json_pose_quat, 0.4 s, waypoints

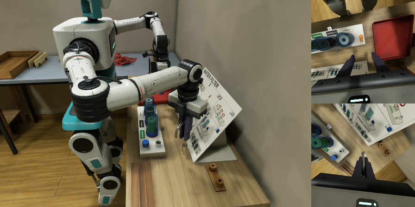R 420 -390 163, 2 0 -100, 66 -75 1, 9. L 379 25 148, 1 0 -100, 1 100 0, 66. Base. Camera 260 -941 648, 8 85 -52, 100 -9 0
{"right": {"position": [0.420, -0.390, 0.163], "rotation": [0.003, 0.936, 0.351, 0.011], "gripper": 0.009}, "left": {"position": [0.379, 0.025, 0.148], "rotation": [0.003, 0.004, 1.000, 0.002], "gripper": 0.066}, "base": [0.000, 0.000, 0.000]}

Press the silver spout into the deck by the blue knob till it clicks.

{"right": {"position": [0.348, -0.320, 0.168], "rotation": [0.000, 0.996, 0.094, 0.002], "gripper": 0.000}, "left": {"position": [0.379, 0.024, 0.149], "rotation": [0.004, 0.004, 1.000, 0.002]}}
